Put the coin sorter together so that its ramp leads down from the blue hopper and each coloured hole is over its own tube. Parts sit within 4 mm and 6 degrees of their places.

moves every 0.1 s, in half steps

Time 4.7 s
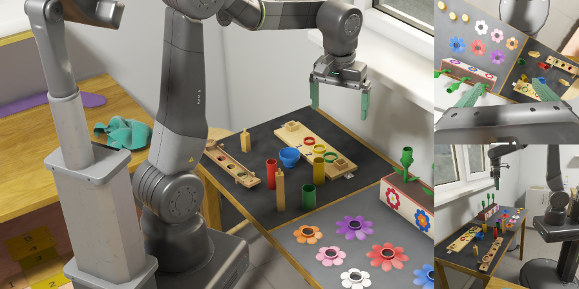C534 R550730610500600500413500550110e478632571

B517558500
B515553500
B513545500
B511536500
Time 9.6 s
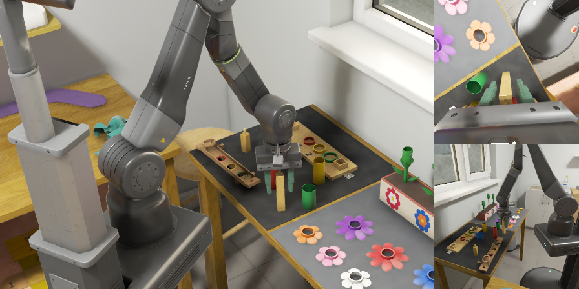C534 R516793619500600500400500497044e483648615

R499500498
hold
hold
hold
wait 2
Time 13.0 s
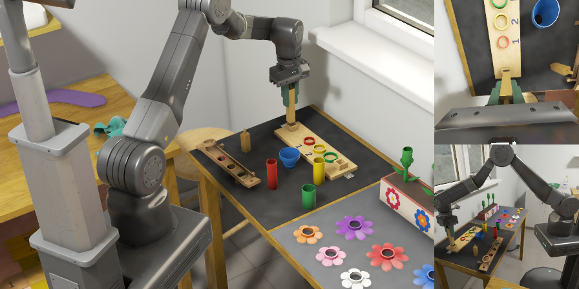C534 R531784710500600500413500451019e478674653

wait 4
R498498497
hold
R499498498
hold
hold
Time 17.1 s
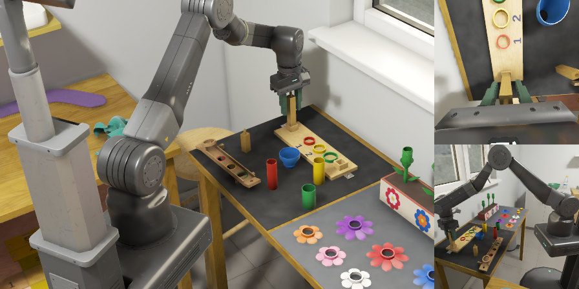C534 R531790710500600500413500451038e479677655

R499476498
R499456498
R499436498
R499416498
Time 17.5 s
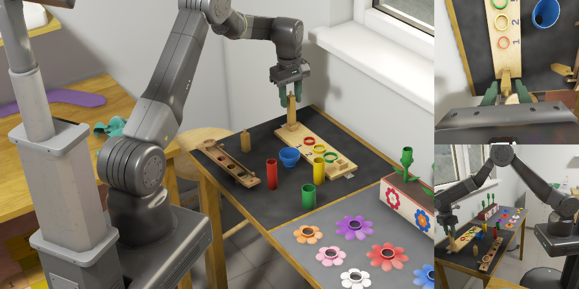C534 R531784710500600500413500451038e478673652

R495410496500498500506
R481424488500496500500
R462446478500492500500
R440480465500488500500
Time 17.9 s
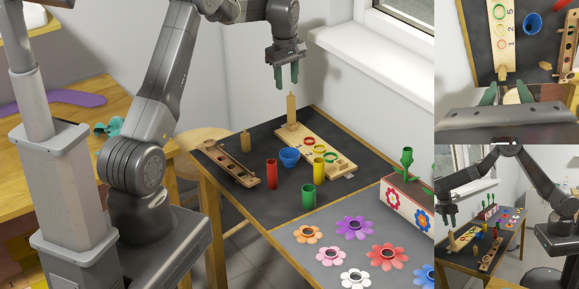C534 R527766707500600500415500448044e473663646

R423508455500484500500
R416530452500482500500
R416542452500480500500
R422552453498480501500
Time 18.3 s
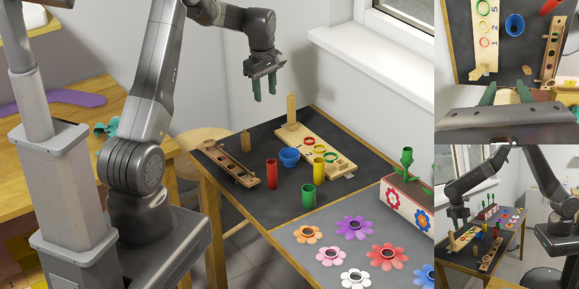C534 R512770699501600500421501439044e464654641

R429556458498482501500
R442556464500486500500
R454550473501490502500
R474536483501494502500
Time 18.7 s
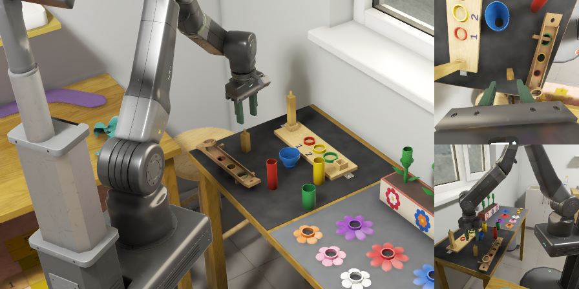C534 R497783690500600500430500429044e460654642

R488524491
R495510496
R499502498500500500500
R499498498
hold
R499500498
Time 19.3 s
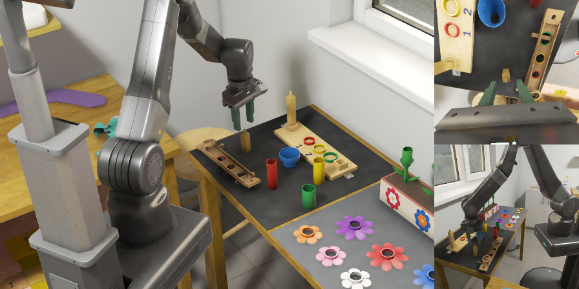C534 R496786689500600500431500428044e459655644

R499506498
R499516498
R501534497
R502548499500498500500
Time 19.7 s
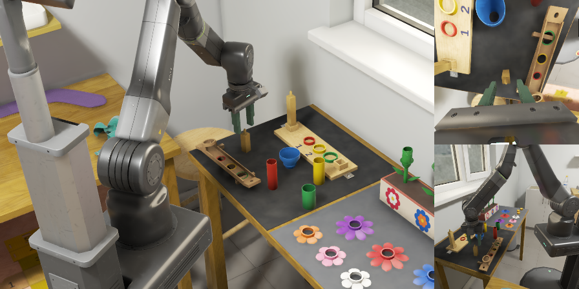C534 R496790689500600500431500428044e460657646

R500554500
R499552498
R499538498
R499522498
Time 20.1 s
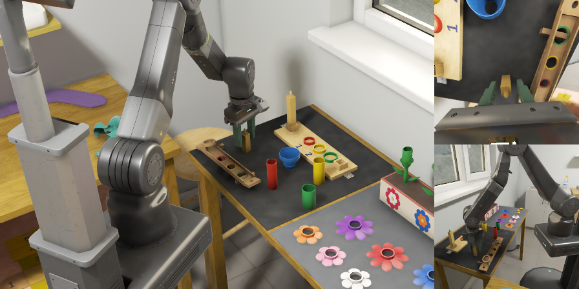C534 R496801689500600500431500427044e463664652

R499510498
hold
hold
R499498498500500500465
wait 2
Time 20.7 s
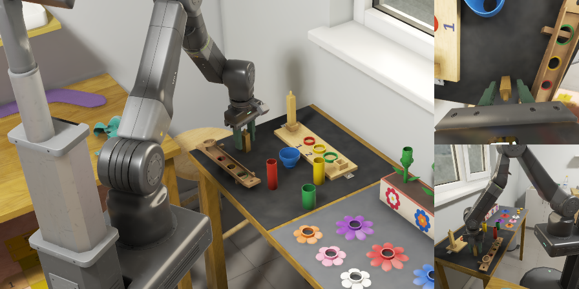C534 R496803689500600500431500427044e463665653

hold
R502498499
hold
hold
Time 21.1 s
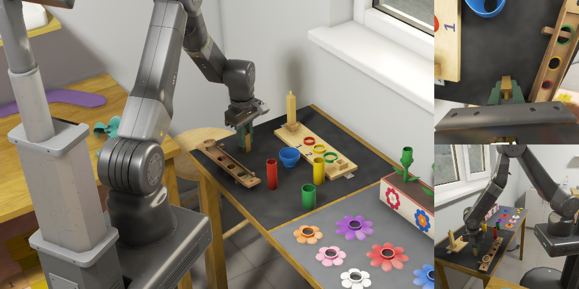C534 R496803689500600500431500427019e463665653

hold
R499490498
R499478498
R504462495500502500500
R514452492
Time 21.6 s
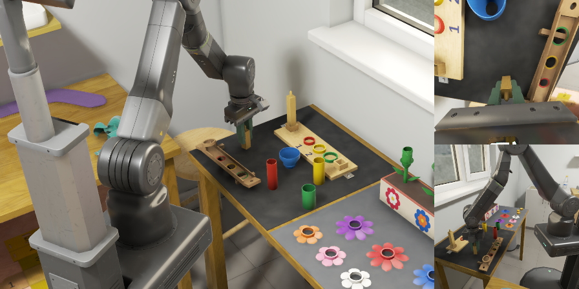C534 R496798689500600500431500428019e463662650

R537452481500504500500
R561458467500506500500
R580466458500510500500
R588472456500512500500
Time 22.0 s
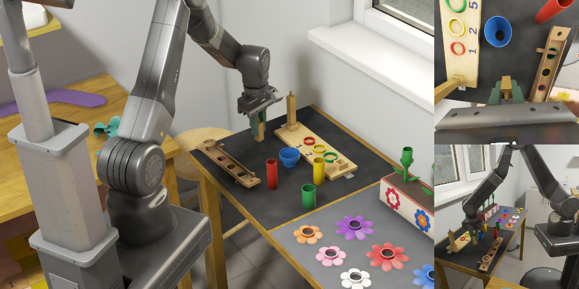C534 R508789683500600500428500431019e468657643

R589478455499512498500
R591484454499512498500
R591488454500514500500
R591492454500516500500
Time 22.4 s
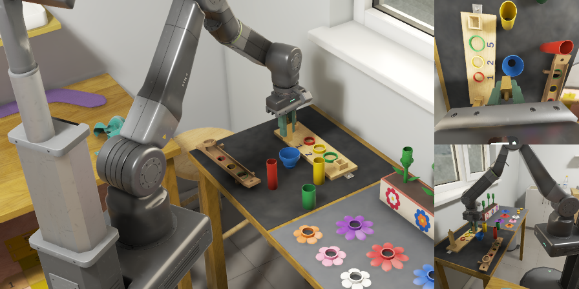C534 R528786673499600500421500438019e479658636

R591496454499514498500
R591500454499512498500
R589506455502512499500
R585512455502510499500
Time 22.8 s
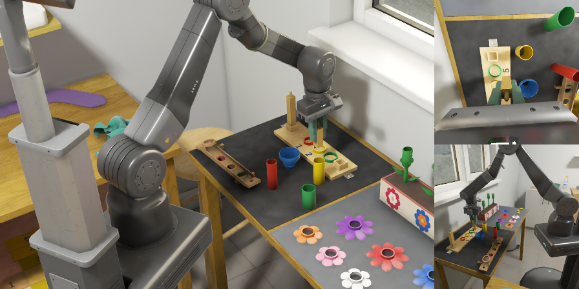C534 R546786664500600500416500446019e490662631

R571522463499508498500
R553528472499506498500
R529526486
R510520494
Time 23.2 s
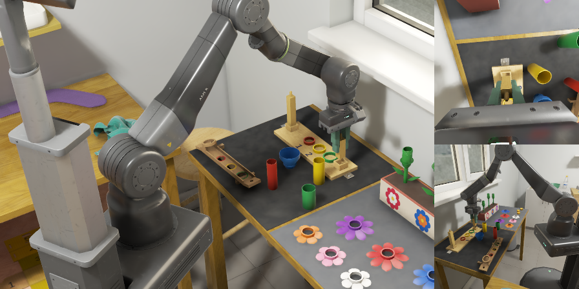C534 R561791657500600500413500451019e499669629

hold
R497502499
hold
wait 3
R497496502
